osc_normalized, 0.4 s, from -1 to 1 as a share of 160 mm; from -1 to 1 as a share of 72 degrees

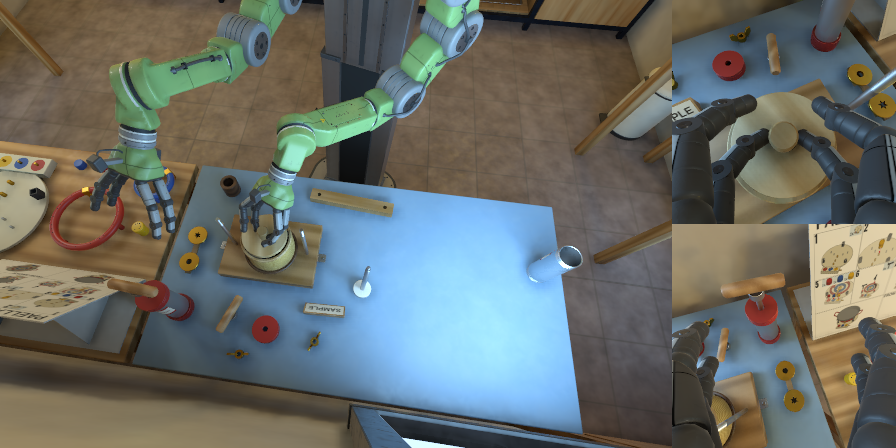R 669 -217 302, 71 -2 -71, -2 -100 0, 126, tips 18 -74 147, 18 74 147, -18 74 147, -18 -74 147. L 563 -21 161, 68 -15 -71, -21 -98 0, 47, tips 18 31 147, 18 -32 146, -18 -19 149, -18 19 149. Base. Camera 776 269 909, -37 -16 -91, -39 92 0

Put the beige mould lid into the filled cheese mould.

[0.000, 0.000, 0.000, 0.000, 0.000, 0.000, -1.00, 0.000, 0.000, 0.000, 0.000, 0.000, 0.000, 0.000, 0.000, 0.000, 0.000, 0.000, 0.000, 0.000, 0.005, -0.122, 0.000, 0.000, 0.000, 0.25, 0.000, 0.000, 0.000, 0.000, 0.000, 0.000, 0.000, 0.000, 0.000, 0.000, 0.000, 0.000, 0.000, 0.000, 0.000]
